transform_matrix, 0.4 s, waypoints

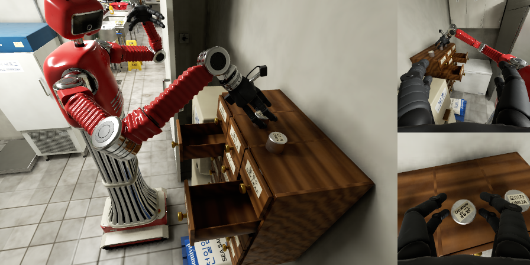R 667 -487 1504, 74 -16 -65, -22 -98 0, 62, tips 18 -39 147, 18 39 147, -18 39 147, -18 -39 147. L 299 64 1653, 19 -97 -18, -98 -18 -4, 126, tips 18 74 147, 18 -74 147, -18 -74 147, -18 74 147. Camera 365 -950 1848, 14 75 -64, 99 -16 3
right matrix: 0.638 -0.216 0.739 0.667 -0.141 -0.976 -0.164 -0.487 0.757 0.000 -0.653 1.504; gripper: 0.062; thumb: 0.018 -0.039 0.147; index: 0.018 0.039 0.147; middle: -0.018 0.039 0.147; ring: -0.018 -0.039 0.147
left matrix: -0.001 -0.983 0.186 0.299 -0.186 -0.183 -0.965 0.064 0.983 -0.036 -0.182 1.653; gripper: 0.126; thumb: 0.018 0.074 0.147; index: 0.018 -0.074 0.147; middle: -0.018 -0.074 0.147; ring: -0.018 0.074 0.147

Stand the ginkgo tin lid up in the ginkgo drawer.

right matrix: 0.637 -0.216 0.740 0.667 -0.140 -0.976 -0.164 -0.486 0.758 0.001 -0.652 1.504; gripper: 0.057; thumb: 0.018 -0.035 0.147; index: 0.018 0.035 0.147; middle: -0.018 0.035 0.147; ring: -0.018 -0.035 0.147
left matrix: -0.002 -0.983 0.186 0.298 -0.186 -0.183 -0.966 0.064 0.983 -0.037 -0.182 1.653
